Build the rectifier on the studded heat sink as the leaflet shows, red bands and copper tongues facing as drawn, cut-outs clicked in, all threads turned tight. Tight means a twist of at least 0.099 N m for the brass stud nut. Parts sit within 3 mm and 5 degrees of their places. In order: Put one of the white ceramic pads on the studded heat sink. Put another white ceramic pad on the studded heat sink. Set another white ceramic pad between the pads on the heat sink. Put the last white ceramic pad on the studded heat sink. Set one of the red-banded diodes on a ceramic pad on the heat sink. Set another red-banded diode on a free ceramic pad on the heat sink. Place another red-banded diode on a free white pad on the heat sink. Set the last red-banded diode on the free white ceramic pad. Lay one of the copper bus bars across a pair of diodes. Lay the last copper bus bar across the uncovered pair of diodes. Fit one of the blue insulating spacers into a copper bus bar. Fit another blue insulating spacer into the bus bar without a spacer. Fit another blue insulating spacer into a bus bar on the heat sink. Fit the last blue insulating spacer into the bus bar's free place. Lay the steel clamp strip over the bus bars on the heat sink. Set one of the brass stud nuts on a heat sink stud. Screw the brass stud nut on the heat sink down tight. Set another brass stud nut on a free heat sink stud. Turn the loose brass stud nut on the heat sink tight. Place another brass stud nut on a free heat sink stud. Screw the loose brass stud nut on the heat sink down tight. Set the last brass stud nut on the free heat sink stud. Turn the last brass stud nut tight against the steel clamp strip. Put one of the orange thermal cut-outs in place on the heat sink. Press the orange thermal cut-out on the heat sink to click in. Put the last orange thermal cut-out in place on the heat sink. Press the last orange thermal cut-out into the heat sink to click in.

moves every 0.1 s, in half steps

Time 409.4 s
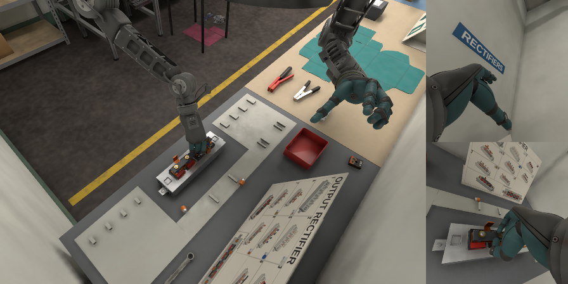C554 R490685380500600500532499405007t518532606i518564608m507543574r490540566e413595447 L561591334434515427459574553096t515512623i521394624m504394625r487393622e610628463

R467500475t499500500
R480500469
R512500474
R536500486
R536500506
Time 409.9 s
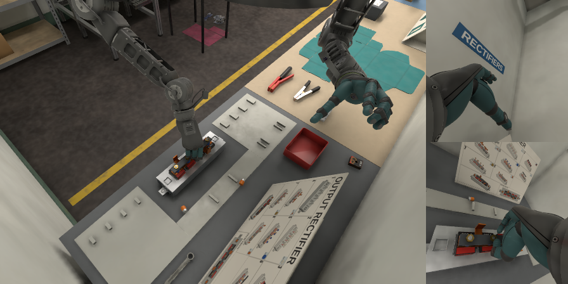C554 R488685374499600500531500405007t514530607i518562608m507543574r490540566e414596444 L560591334434515427459574553096t515512623i521394624m504394625r487393622e610628463

R533500525t504501500
R522500531
R495500527t505502499
R466500514t501501499
R462500494t499500500
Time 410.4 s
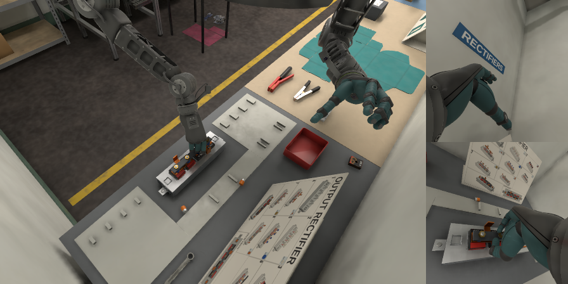C554 R490685380500600500532499405007t519532606i518565608m507543574r490540566e414595447 L561591334434515427459574553096t515512623i521394624m504394625r487393622e610628463

R467500475
R480500469
R512500474
R536500486
R535500504
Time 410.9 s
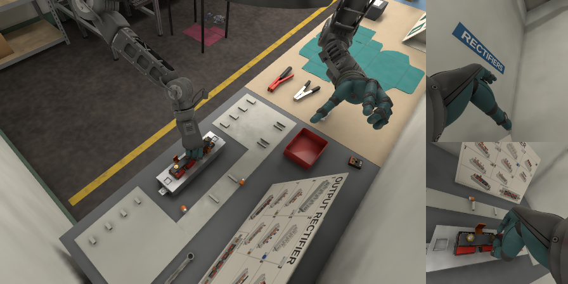C554 R488685374499600500531500405007t515530607i518562608m507543574r490540566e414596445 L560591334434515427459574553096t515512623i521394624m504394625r487393622e610628463

R532500523t503501499
R522500531t505502499
R495500527t504502498
R468500514t501501499
R462498494
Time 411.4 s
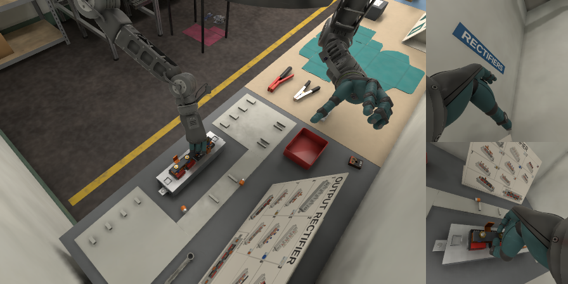C554 R490685380501600500532499405007t518532606i518564608m507543574r490540566e414595447 L561591334434515427459574553096t515512623i521394624m504394625r487393622e610628463

R465500474t499499500
R469500463t499499501
R503500473
R536500487e516524485
R538500506e513520492
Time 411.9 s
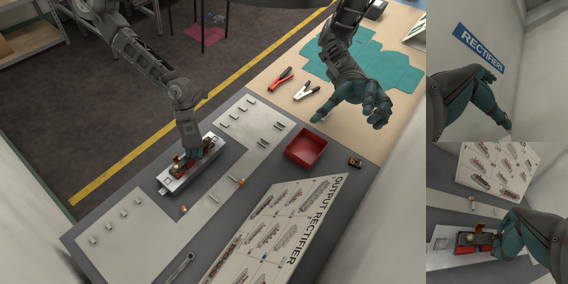C554 R488685374499600500531500405008t514530607i518562608m507543574r490540566e414596444 L560591334434515427459574553096t515512623i521394624m504394625r487393622e610628463

R532498523
R522500531t505502499
R493500528t504502498
R466500514t501501499
R462500492
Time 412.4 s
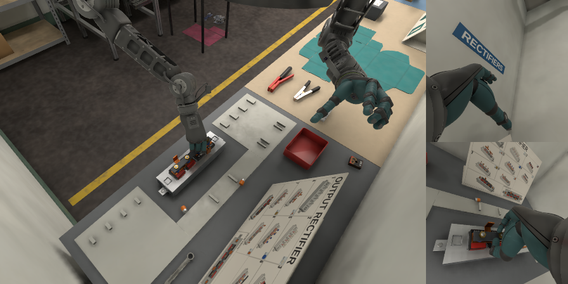C554 R491685380500600500532500405007t518531606i518564608m507543574r490540566e413595447 L561591334434515427459574553096t515512623i521394624m504394625r487393622e610628463

R465502474
R469500461
R499498472
R536500487
R540502507
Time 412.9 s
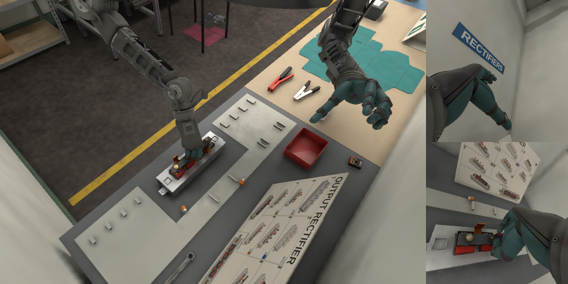C554 R488685373499600500531500405007t514531606i518562608m507543574r490540566e414596444 L560591334434515427459574553096t515512623i521394624m504394625r487393622e610628462

R535500524t504500500
R534500531t507500500
Rt509501500
Rt503500500
Rt499500500
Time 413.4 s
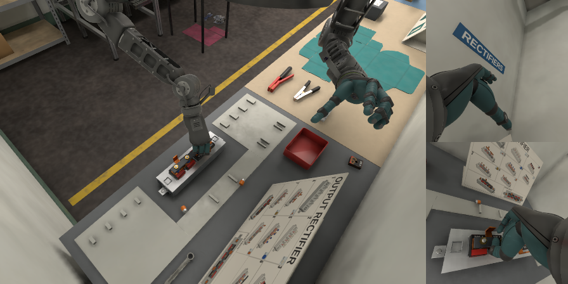C554 R493685377499600499532500405006t519531606i518562608m507543574r490540566e416598446 L561591334434515427459574553096t515512623i521394624m504394625r487393622e610628463

hold
R493502507
R478502516
R468500512
R466498494
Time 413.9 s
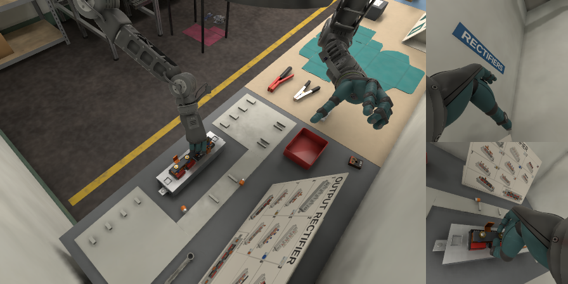C554 R490685380500600500532499405008t517531606i518565608m507543574r490540566e414595447 L561591334434515427459574553096t515512623i521394624m504394625r487393622e610628463

R463500474
R469500461
R503500471i500497499
R538502487i500499500
R538500506
